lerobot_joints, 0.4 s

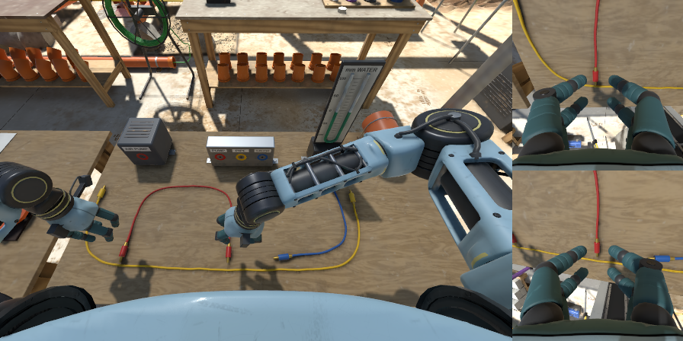R joints 79 19 -104 125 66 -68 -161, 266 51 122, 0 25 -97, 1 -97 -25, 29, tips 19 -22 131, 19 23 131, -19 23 131, -19 -23 131. L joints -45 56 35 132 66 -97 109, 272 391 124, -6 -4 -100, 0 -100 4, 29, tips 19 22 131, 19 -23 131, -19 -23 131, -19 23 131. Torso joints 798. Base. Head 0 57. Camera 122 2 644, 54 0 -84, 0 -100 0
{"right_j1.pos": 79.3, "right_j2.pos": 18.9, "right_j3.pos": -104.1, "right_j4.pos": 124.6, "right_j5.pos": 66.4, "right_j6.pos": -67.9, "right_j7.pos": -160.7, "right_grip.pos": 26, "right_thumb_x.pos": 18.6, "right_thumb_y.pos": -22.3, "right_thumb_z.pos": 131.1, "right_index_x.pos": 18.6, "right_index_y.pos": 22.6, "right_index_z.pos": 131.1, "right_middle_x.pos": -18.6, "right_middle_y.pos": 22.6, "right_middle_z.pos": 131.1, "right_ring_x.pos": -18.6, "right_ring_y.pos": -22.6, "right_ring_z.pos": 131.1, "left_j1.pos": -45.0, "left_j2.pos": 56.0, "left_j3.pos": 35.2, "left_j4.pos": 132.2, "left_j5.pos": 66.4, "left_j6.pos": -97.5, "left_j7.pos": 109.1, "left_grip.pos": 26, "left_thumb_x.pos": 18.6, "left_thumb_y.pos": 22.5, "left_thumb_z.pos": 131.4, "left_index_x.pos": 18.6, "left_index_y.pos": -22.6, "left_index_z.pos": 131.3, "left_middle_x.pos": -18.6, "left_middle_y.pos": -22.6, "left_middle_z.pos": 131.3, "left_ring_x.pos": -18.6, "left_ring_y.pos": 22.7, "left_ring_z.pos": 131.3, "t1.pos": 797.8, "forward.pos": 0.0, "left.pos": 0.0, "turn_left.pos": 0.0, "pan.pos": 0.0, "tilt.pos": 57.4}

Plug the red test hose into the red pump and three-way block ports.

{"right_j1.pos": 78.4, "right_j2.pos": 15.0, "right_j3.pos": -105.4, "right_j4.pos": 120.9, "right_j5.pos": 66.1, "right_j6.pos": -69.4, "right_j7.pos": -159.9, "right_grip.pos": 26, "right_thumb_x.pos": 18.6, "right_thumb_y.pos": -22.2, "right_thumb_z.pos": 131.2, "right_index_x.pos": 18.6, "right_index_y.pos": 22.4, "right_index_z.pos": 131.4, "right_middle_x.pos": -18.6, "right_middle_y.pos": 22.4, "right_middle_z.pos": 131.4, "right_ring_x.pos": -18.6, "right_ring_y.pos": -22.4, "right_ring_z.pos": 131.4, "left_j1.pos": -46.2, "left_j2.pos": 54.9, "left_j3.pos": 33.4, "left_j4.pos": 131.9, "left_j5.pos": 63.3, "left_j6.pos": -94.6, "left_j7.pos": 108.4, "left_grip.pos": 26, "left_thumb_x.pos": 18.6, "left_thumb_y.pos": 22.7, "left_thumb_z.pos": 131.5, "left_index_x.pos": 18.6, "left_index_y.pos": -22.9, "left_index_z.pos": 131.3, "left_middle_x.pos": -18.6, "left_middle_y.pos": -22.9, "left_middle_z.pos": 131.3, "left_ring_x.pos": -18.6, "left_ring_y.pos": 22.9, "left_ring_z.pos": 131.3, "t1.pos": 797.7, "forward.pos": 0.0, "left.pos": 0.2, "turn_left.pos": 0.0, "pan.pos": 0.0, "tilt.pos": 57.4}
